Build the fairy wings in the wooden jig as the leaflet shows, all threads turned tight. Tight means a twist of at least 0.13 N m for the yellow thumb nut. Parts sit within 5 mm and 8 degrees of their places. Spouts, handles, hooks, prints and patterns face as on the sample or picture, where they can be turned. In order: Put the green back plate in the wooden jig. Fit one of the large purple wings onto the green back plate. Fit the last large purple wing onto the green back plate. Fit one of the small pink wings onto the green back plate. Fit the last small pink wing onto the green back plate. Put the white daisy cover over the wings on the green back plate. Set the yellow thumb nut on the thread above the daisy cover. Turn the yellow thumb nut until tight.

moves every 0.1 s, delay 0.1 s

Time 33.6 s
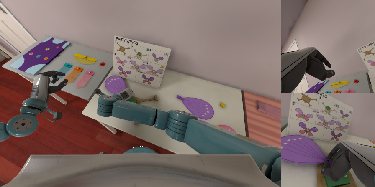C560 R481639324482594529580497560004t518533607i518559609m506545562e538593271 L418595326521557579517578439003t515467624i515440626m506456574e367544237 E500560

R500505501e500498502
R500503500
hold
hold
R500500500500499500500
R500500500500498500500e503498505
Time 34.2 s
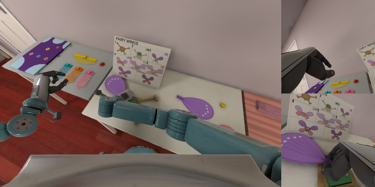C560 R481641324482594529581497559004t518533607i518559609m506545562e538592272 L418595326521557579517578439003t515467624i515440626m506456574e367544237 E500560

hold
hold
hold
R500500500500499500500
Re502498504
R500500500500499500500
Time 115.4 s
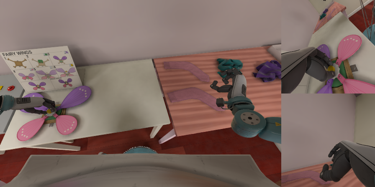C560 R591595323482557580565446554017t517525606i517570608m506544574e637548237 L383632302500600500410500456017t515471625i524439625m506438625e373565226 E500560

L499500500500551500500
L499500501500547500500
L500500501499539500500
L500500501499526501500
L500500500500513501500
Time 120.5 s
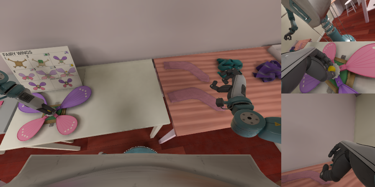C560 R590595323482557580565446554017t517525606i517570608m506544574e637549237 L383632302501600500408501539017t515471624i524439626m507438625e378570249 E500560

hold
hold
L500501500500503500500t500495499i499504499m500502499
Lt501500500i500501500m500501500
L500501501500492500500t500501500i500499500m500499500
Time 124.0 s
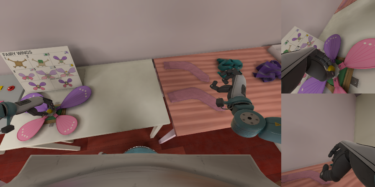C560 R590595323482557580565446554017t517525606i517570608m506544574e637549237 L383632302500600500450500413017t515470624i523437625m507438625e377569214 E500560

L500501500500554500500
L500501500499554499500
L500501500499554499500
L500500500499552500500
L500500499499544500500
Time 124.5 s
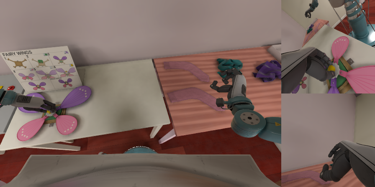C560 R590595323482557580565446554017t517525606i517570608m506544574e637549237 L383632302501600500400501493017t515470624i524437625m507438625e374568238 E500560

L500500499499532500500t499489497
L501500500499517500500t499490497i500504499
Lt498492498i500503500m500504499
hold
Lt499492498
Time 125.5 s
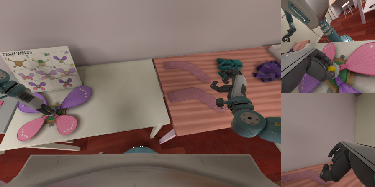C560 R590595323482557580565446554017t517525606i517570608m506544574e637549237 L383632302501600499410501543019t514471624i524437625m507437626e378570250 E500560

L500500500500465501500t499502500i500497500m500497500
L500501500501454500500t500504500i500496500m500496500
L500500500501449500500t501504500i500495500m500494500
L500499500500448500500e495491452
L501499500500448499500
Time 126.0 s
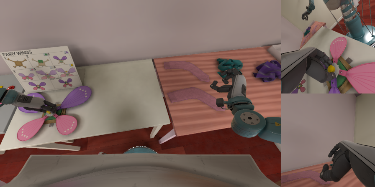C560 R591595323482557580565446554017t517525606i517570608m506544574e637549237 L383632302500600500402500481027t514475625i524432625m507432626e374567235 E500560

L500500500501446500500
L499501499501446500500m500500499
L500500499501447500500e517515461
L501500500500448500500e531538468
L501500501500447500500e540549478
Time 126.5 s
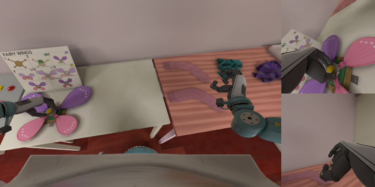C560 R590595323482557580565446554017t517525606i517570608m506544574e637549237 L383632302500600500460500408031t515477624i524430625m507430625e377568212 E500560

L499500501501446500500
L499500501501445500500
L499500500500444500500t500496500i500503500m500503500
L500500500500443501500t500495500i500504500m500504500
L500501500499446501500t500495500i500504500
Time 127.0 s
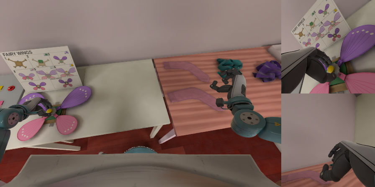C560 R591595323482557580565446554017t517525606i517570608m506544574e637549237 L383632302501600501554500416030t515476624i524431625m507430625e399593209 E500560

L501501501499455500500t500495500i500505500m500504500
L501501501499469500500t501500500i500504500m500504500
L501501501499495500500t501501500i500505500m500504500
L501501501499521500500i500505500m500504500
L500501500499540500500t500499500i500501500m499500500
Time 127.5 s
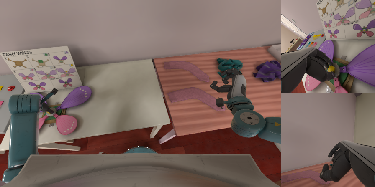C560 R590595323482557580565446554017t517525606i517570608m506544574e637549237 L383632302500600501593500464021t515473625i524437625m507436625e413605222 E500560

L501502500499551500500t500494499i499501499m499501500
L501502500500555500500t501490498i499502499m500502499
L501501499500556499500t501489497i499505498m500504498
L500501499500556499500
L500502500500555499500i499506498m500505498
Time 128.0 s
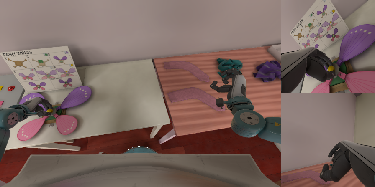C560 R590595323482557580565446554017t517525606i517570608m506544574e637549237 L383632302500600500532500405017t515470624i524438625m506437625e394588207 E500560

L500501500500553499500e462456518
L500501500500551500500t500490498
L500501500500552500500i499505499
L500500500500554499500
L500500500500554499500
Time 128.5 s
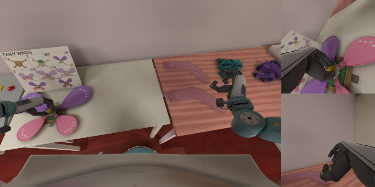C560 R590595323482557580565446554017t517525606i517570608m506544574e637549237 L383632302500600500440500420017t515471624i524438625m507438624e376568216 E500560

L500501500500554499500
L500501500499553500500
L500500500499553500500
L500500500499547500500
L500500500499538500500
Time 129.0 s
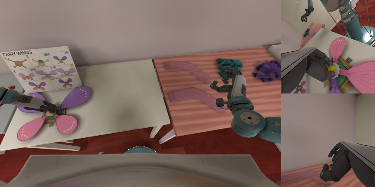C560 R590595323482557580565446554017t517525606i517570608m506544574e637549237 L383632302501600500400501503017t515470624i524438625m507438625e375568241 E500560

L501500500500524501500
L501500500500510501500
hold
hold
hold
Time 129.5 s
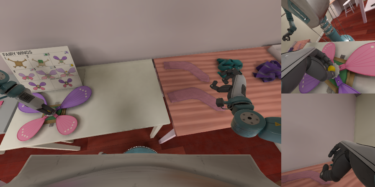C560 R590595323482557580565446554017t517525606i517570608m506544574e637549237 L383632302500600500408500539017t515470624i524438625m507438625e378570249 E500560

L500500500500503500500t500491498m499504499
Lt500496499i500502499m500502499
L500500500500492500500t500501500i500499500m501500500
L500500500500477500500t500501500m501499500
L500500500500462500500t500502500i500498500m500498500
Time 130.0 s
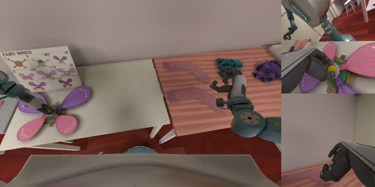C560 R590595323482557580565446554017t517525606i517570608m506544574e637549237 L383632302500600500406500533019t515472625i524437625m507437625e377570249 E500560

L500500500500452500500t500502500i500497500m500498500
L500500500500448499500t500504500i500496500m500496500
L500500500501448499500t500504500i500494500m500495500e496492453
L500500501501447500500
L500500500500446500500
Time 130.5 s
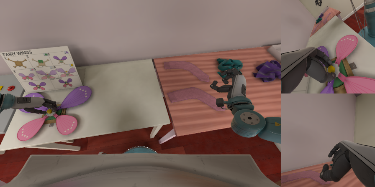C560 R591595323482557580565446554017t517525606i517570608m506544574e637549237 L383633302500600500414500449029t515476625i524432625m507432625e373565229 E500560

L500500499500447500500e509502459
L501500499500449500500e520521463
L501500500501450500500e532540469
L500499501501450500500e538547479
L499500501501448500500
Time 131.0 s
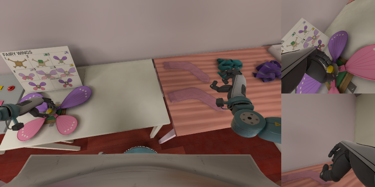C560 R591595323482557580565446554017t517525606i517570608m506544574e637549237 L383632302500600500490500400031t515477625i524430625m507430625e381573208 E500560

L499500501500446501500
L499500501500444501500t500494500i500504500m500503500
L499500501500443501500t500493500i500505500m500504500
L500501500500446500500m500504500
L501500500499456500500i500505500m500504500
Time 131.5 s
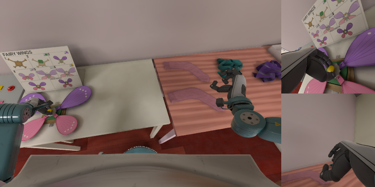C560 R590595323482557580565446554017t517525606i517570608m506544574e637549237 L383632302500600501578501437023t514472625i524434625m507433625e404598212 E500560

L501500500499472500500t501500499i500505500m500504500
L500501501499498501500i500505500m500504500
L500502500499523501500i499500500m500505500
L500501500499542500500t502495500i499501500m499500500
L501501500499552499500t501490498i499502499m499500499
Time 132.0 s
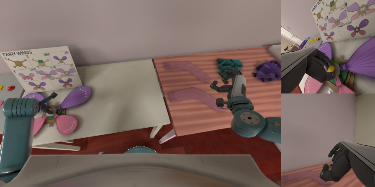C560 R590595323482557580565446554017t517525606i517570608m506544574e637549237 L383632302499600501584501446020t514473624i524437626m507439625e410603219 E500560

L501501500500555499500t501488498i500505499m500501499
L501501500500555499500t500489497i500506498m500503499
L501501500500554499500i499506498
L501501500500552499500
L501501500500550499500e464456518
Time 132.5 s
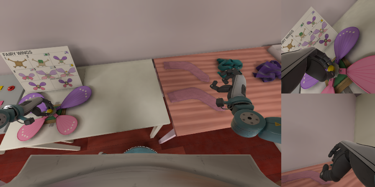C560 R591595323482557580565446554017t517525606i517570608m506544574e637549237 L383632302500600500501500400017t514470624i524437625m506437625e387580206 E500560

L501501500500549499500
L501501501500550499500
L501501501500553499500
L501500500500555499500
L501500500500554499500
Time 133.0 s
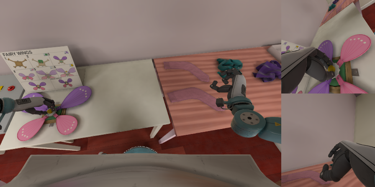C560 R591595323482557580565446554017t517525606i517570608m506544574e637549237 L383632302500600500421500439017t514470624i524437625m506438625e374566221 E500560

L500500500500553500500
L500500500500553500500
L501500500499548500500
L501500500499539500500
L501500500499525500500
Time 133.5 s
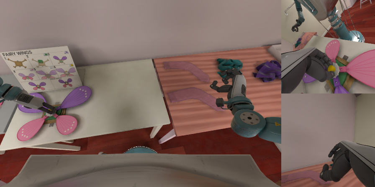C560 R590595323482557580565446554017t517525606i517570608m506544574e637549237 L383632302500600500403500525017t514470624i524437625m506438625e376568245 E500560

hold
L501500500500502500500
hold
hold
L500500500500503500500t500494499i500504499m500502499
Lt500498500i500501500m500501500
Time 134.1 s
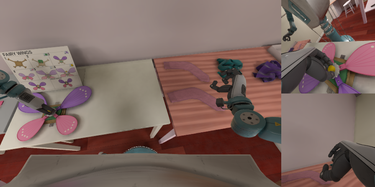C560 R590595323482557580565446554017t517525606i517570608m506544574e637549237 L383632302501600499408501540017t514470624i524437625m506438625e378570250 E500560

L500500500500492501500t500501500i500499500m500499500
L500500500500476501500t500501500i500498500m500498500
L500500500500461500500t500502500i500498500m500498500
L500500500501452500500t500502500i500497500m500497500
L500500500501450500500t501505500i500495500m500495500
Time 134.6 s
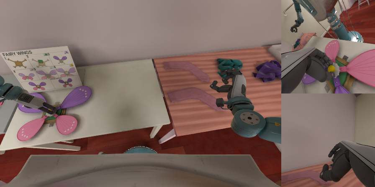C560 R591595323482557580565446554017t517525606i517570608m506544574e637549237 L383632302500600499401500512021t513472624i524435625m506436625e375568243 E500560

L500500500500450500500t501504500m500495500e495490455
L501500500500449499500
L500500500501448500500t501501500
L500500499501449500500
L500500499501451500500e514511465
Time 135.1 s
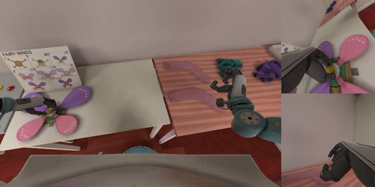C560 R590595323482557580565446554017t517525606i517570608m506544574e637549237 L383632302500600499431499428030t514476624i524431625m506430625e373564220 E500560

L501500500500452500500e527534469
L500500501500451500500e535546477
L499500501501449500500
L499500501501447500500
L499500500500445501500t500497500i500502500m500502500
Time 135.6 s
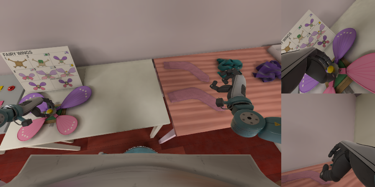C560 R591595323482557580565446554017t517525606i517570608m506544574e637549237 L383633302500600500513500401031t515476624i524431625m506430625e387580206 E500560

L499500500500443501500t500495500i500505500m500505500
L500500500500444501500t500495500
L501500500500453500500t500495500i500505500m500505500
L501501500499465500500t500495500i500505500m500505500
L500501500499490500500t501500500i500505500m500505500
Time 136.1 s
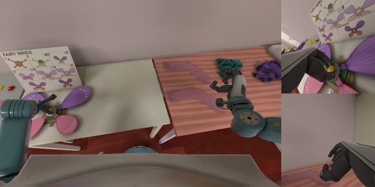C560 R590595323482557580565446554017t517525606i517570608m506544574e637549237 L383632302500600502585501448022t515472624i524435625m506435625e409602219 E500560

L500501500498515500500t501498499i499501499m500501499
L500502500499536500500t502492498i499503499m500502499
L500502500499548500500t502485496i499505498m500504498
L500501500500553500500t501483495i499507498m500505498
L500502500500554500500i499508498m500506498
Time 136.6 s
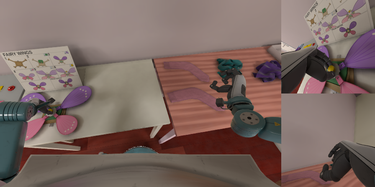C560 R590595323482557580565446554017t517525606i517570608m506544574e637549237 L383632302500600500571500429017t515470624i524437625m506437625e403597213 E500560

L500502500500554499500
L501501500500553499500
L500501500500545499500
L500501501500534499500
L500501501500520500500
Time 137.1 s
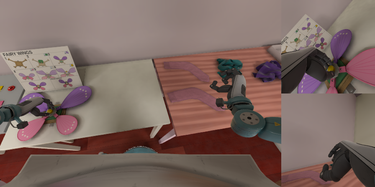C560 R591595323482557580565446554017t517525606i517570608m506544574e637549237 L383632302500600500485500401016t514469624i524438625m506437625e380571208 E500560

hold
hold
hold
L500501500500512499500
L500501500499526500500
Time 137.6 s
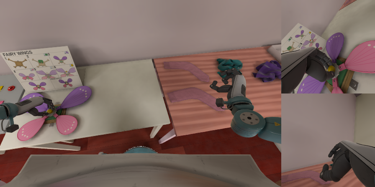C560 R590595323482557580565446554017t517525606i517570608m506544574e637549237 L383632302500600500468500405016t514470624i524439625m506438625e377567211 E500560

L500502500499540500500
L500502500500550500500
L500501500500553499500
L500501500500552500500
L500501500499551500500
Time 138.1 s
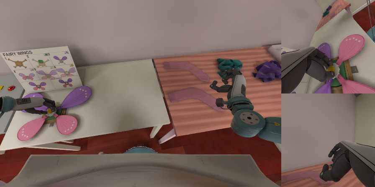C559 R590595323482557580565446554017t517525606i517570608m506544574e637549237 L383633302500600500419500442016t514470624i524439625m506438625e373564227 E500560

L500501500499551500500
L500501500499546500500
L500501500499538501500
L500501500499525501500
hold
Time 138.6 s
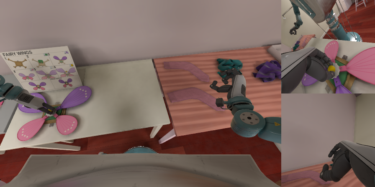C560 R590595323482557580565446554017t517525606i517570608m506544574e637549237 L383632302501600500405501530016t514470624i524438625m506438625e377569248 E500560

hold
L500501500500501500500t502485496
L500501500500503500500t501493498i499503499m500503499
L500501500500503500500t500501500i500499500m500500501
L500501500500492501500m500499500
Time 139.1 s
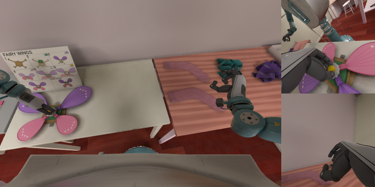C560 R590595323482557580565446554017t517525606i517570608m506544574e637549237 L383633302501600500409501541017t514470624i524438625m506438625e378570250 E500560

L500501499500477501500t500501500i500499500m500498500
L500500499500461500500t500502500i500498500m500498500
L500500500500452500500t500503500i500496500m500496500
L500500500500449500500t501506500i500493500m500494500
L501500501501450500500t501504500e498497453
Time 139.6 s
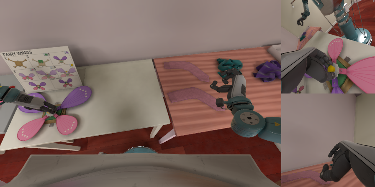C560 R591595323482557580565446554017t517525606i517570608m506544574e637549237 L383633302500600499400500494023t514473624i524435626m506435625e374567239 E500560

L500499501501449500500t501502500m500497500e506507451
L499500500501446500500
L499500499500445500500i499500500
L501500499500448499500e520520463
L501500500501449499500e535542469
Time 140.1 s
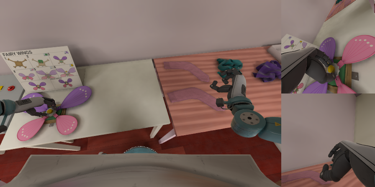C560 R591595323482557580565446554017t517525606i517570608m506544574e637549237 L383633302500600499439499421032t515477624i524430626m506430625e375566215 E500560

L500500501501447500500e543551480
L499499501500445501500
L499500501500444501500
L499500501500444501500t500496500i500505500m500504500
L500500500500444500500m500505500
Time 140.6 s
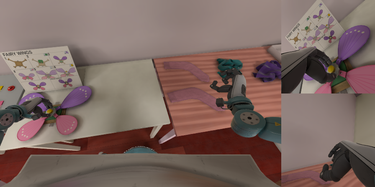C560 R591595323482557580565446554017t517525606i517570608m506544574e637549237 L383632302500600500539500408031t515477624i523430625m506430625e396590207 E500560

L501500500500447500500t500496500i500505500m500505500
L501501501499457501500t500496500i500506500m500505500
L501501501499474501500t500496500i500505500m500505500
L501501501499500500500t500501500i500506500m500505500
L501501500499524500500i500501500m500505500
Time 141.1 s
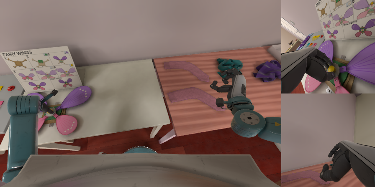C560 R590595323482557580565446554017t517525606i517570608m506544574e637549237 L383632302500600501594501465020t514472624i524437626m506437625e415605223 E500560

L501502500499542500500t501495499i500503499m500502499
L501502500499551500500t502487497i499505498m500503498
L501502500499554500500t502483496i499509497m500506497
L501502500500554499500m499507497
L501502500500554499500i499510497
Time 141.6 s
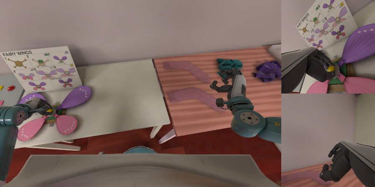C560 R590595323482557580565446554017t517525606i517570608m506544574e637549237 L383632302499600500557501418017t515471624i524438626m506439625e399593209 E500560

L501501500500550499500i498509497
L500501500500541499500m500507497e468463511
L500501500500529499500
L500501500500514500500
hold
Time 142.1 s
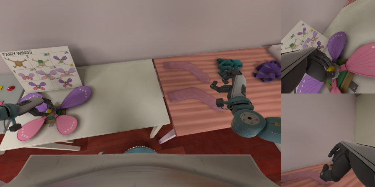C560 R590595323482557580565446554017t517525606i517570608m506544574e637549237 L383632302500600501472501404016t515471624i524439625m506440625e380572209 E500560

hold
L500501499499513500500
L500501499499527500500
L500502500500540500500
L500501500500549500500
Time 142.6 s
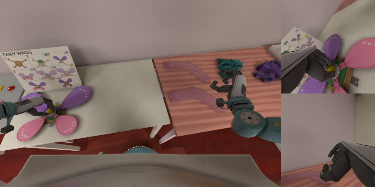C560 R590595323482557580565446554017t517525606i517570608m506544574e637549237 L383632302500600500452500413016t515471624i524439625m506440625e377569213 E500560

L500501500500554500500
L500501500499554500500t501484495m500506498e497501550
L499501500499554500500
L499501500500554500500
L499501500500547500500
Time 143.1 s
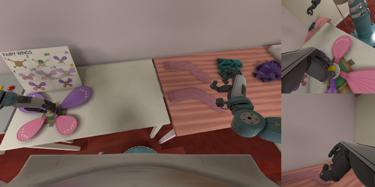C560 R590595323482557580565446554017t517525606i517570608m506544574e637549237 L383633302500600500403500477016t516471624i524439625m506440625e374568237 E500560

L500501500499536500500t498485496
L500501499499521500500
hold
hold
L499501500500503501500t497488497i499508498m500504499
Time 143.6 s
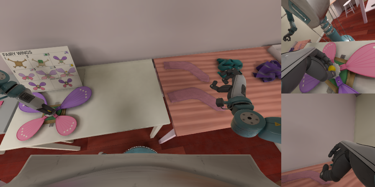C560 R590595323482557580565446554017t517525606i517570608m506544574e637549237 L383632302501600500408501540016t517471624i524438626m506440625e378571250 E500560

Lt499495499i500503499m500501499
L499501499500492501500t500501500i500499500m500499500
L500501499500478500500t500502500
L500501499500463500500t499502500i500498500m500498500
L500500500500452500500t500502500i500498500m500498500
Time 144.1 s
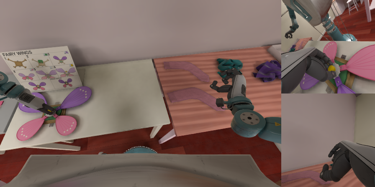C560 R590595323482557580565446554017t517525606i517570608m506544574e637549237 L383633302500600500404500529019t517472625i524437626m506439625e377570247 E500560

L499500500500447500500t500505500i500494500m500493500
L500500500500446500500t499496500i500504500m501499501
L500500501501446500500t498493500i500506500m501499500
L500499501501448500500t499493500i500506500m501500500
L500499501501456500500t499499500i500506500
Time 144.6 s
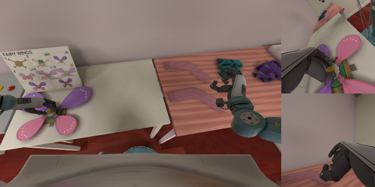C560 R590595323482557580565446554017t517525606i517570608m506544574e637549237 L383633302500600499418500442021t516472625i524438626m506435625e373566224 E500560

L500500501501468500500t502493498i499504498m500504499
L500500501501489500500t503486496i498506497m499507498
L499500501501508500500t504488497i498504498
L499500501501523500500t504487496i499505498
L499500501500531500500t503486496i499507498m500506498
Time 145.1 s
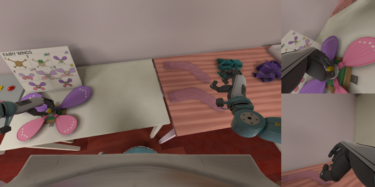C560 R590595323482557580565446554017t517525606i517570608m506544574e637549237 L383633302500600500447500415016t514470624i524440625m506436625e375565215 E500560

L499500501500534500500t501484495i498508497
L500500501500535500500t499483495i498509497m500507498
L500500500500535500500t498482494i498510497
L500500500500535500500t496482494m500505498
L500500500500535499500t494483494
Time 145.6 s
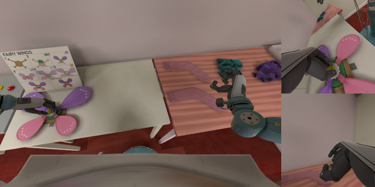C560 R590595323482557580565446554017t517525606i517570608m506544574e637549237 L383633302500600500409500459015t521469624i524439625m506439624e373565229 E500560

L500500500500535500500t491483494i498512496
L500500500500535500500
L500500500499534500500t488484495m501503499
L500500500499529500500
L500500500500522501500t487484494
